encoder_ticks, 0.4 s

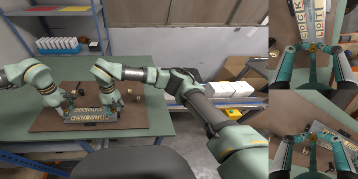R joints 80 1 -79 95 -144 126 140, 424 87 971, 0 0 -100, 4 100 0, 24, tips 0 -20 146, 17 10 146, -17 9 146. L joints 103 62 -107 116 -118 98 -133, 429 322 973, 0 0 -100, -92 -40 0, 24, tips 0 19 147, 18 -9 147, -17 -11 146. Torso joints 391. Base. Head -3 45. Camera 107 -2 1429, 71 -4 -71, -6 -100 0
2962,2054,1147,3129,412,3484,3646,24,0,-20,146,17,10,146,-17,9,146,3215,2749,827,3373,710,3162,540,24,0,19,147,18,-9,147,-17,-11,146,391,0,0,2048,2009,2558

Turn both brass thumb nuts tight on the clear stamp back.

2931,2046,1191,3127,331,3563,3922,22,0,-20,146,17,10,146,-17,9,146,3272,2739,758,3372,744,3125,190,22,0,19,147,17,-9,147,-17,-11,146,388,0,0,2048,2009,2558
